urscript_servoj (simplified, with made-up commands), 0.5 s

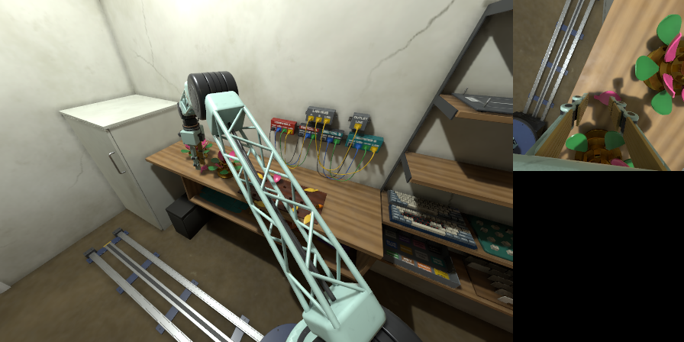R joints -12 59 56 0 65 -47, 1035 214 66, 0 0 -100, 86 -51 0, 52. Torso joints 18. Base. Head -20 37. Camera 62 181 682, 75 -27 -60, -34 -94 0
servoj([-0.2089, 1.0312, 0.9735, 0.0031, 1.1320, -0.8277])
rq_move(179)
set_torso([0.018])
set_base([0.000, 0.000, 0.0000])
set_head([-0.3445, 0.6404])

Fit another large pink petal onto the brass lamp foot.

servoj([-0.2013, 1.0485, 0.9271, 0.0034, 1.1607, -1.5383])
set_base([0.000, 0.000, 0.0002])
